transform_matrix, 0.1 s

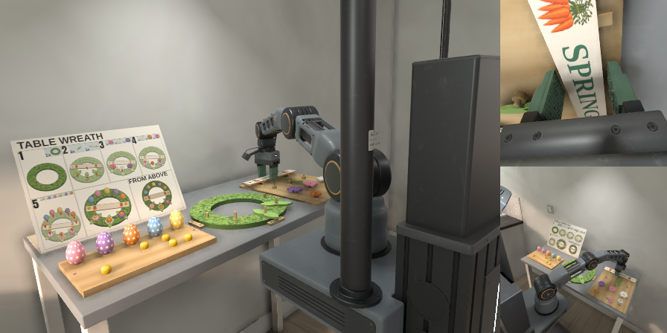R 648 -233 23, 0 0 -100, 99 10 0, 53. Base. Camera -385 625 347, 78 -58 -21, -61 -79 -6
matrix: -0.103 0.995 -0.004 0.648 0.995 0.103 0.002 -0.233 0.003 -0.003 -1.000 0.023; gripper: 0.053
base: 0.000 0.000 0.000

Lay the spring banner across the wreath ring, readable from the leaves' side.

matrix: -0.103 0.995 -0.003 0.648 0.995 0.103 0.002 -0.233 0.003 -0.003 -1.000 0.024; gripper: 0.032
